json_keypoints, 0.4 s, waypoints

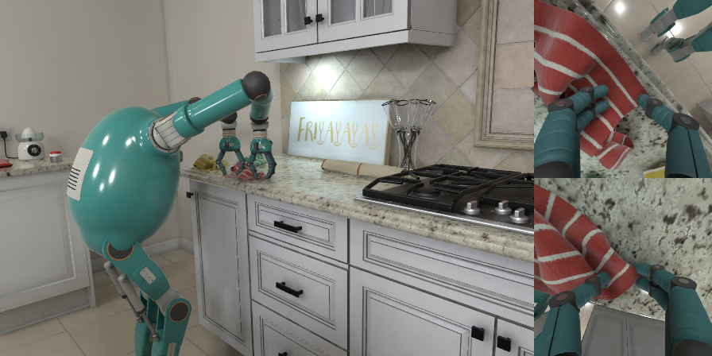R 422 -243 932, 0 -2 -100, 44 -90 1, 36, tips 0 -27 146, 12 25 147, -12 26 147. L 377 -88 933, 0 -1 -100, -71 70 -1, 40, tips 0 29 146, 12 -28 147, -12 -28 146. Base. Camera -571 -1621 1242, 58 79 -19, 80 -60 -3
{"right": {"points": [422.3, -241.4, 1051.7, 410.0, -218.2, 931.4, 434.3, -268.4, 932.1], "thumb": [0.0, -27.2, 145.7], "index": [11.5, 25.4, 146.6], "middle": [-11.5, 25.9, 146.6]}, "left": {"points": [376.7, -86.5, 1053.0, 355.5, -66.6, 932.8, 398.1, -108.4, 933.2], "thumb": [0.0, 29.2, 145.6], "index": [11.5, -27.7, 146.7], "middle": [-11.5, -27.6, 146.5]}, "base": [0.0, 0.0, 0.000]}

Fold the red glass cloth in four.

{"right": {"points": [422.5, -242.2, 1048.3, 410.4, -218.4, 928.0, 434.3, -268.9, 928.6], "thumb": [0.0, -27.2, 145.8], "index": [11.5, 26.4, 146.7], "middle": [-11.5, 26.2, 146.7]}, "left": {"points": [376.7, -86.5, 1050.0, 355.4, -66.5, 929.8, 398.2, -108.5, 930.2], "thumb": [0.0, 29.5, 145.5], "index": [11.5, -27.7, 147.0], "middle": [-11.5, -27.6, 146.8]}, "base": [0.0, 0.3, 0.000]}
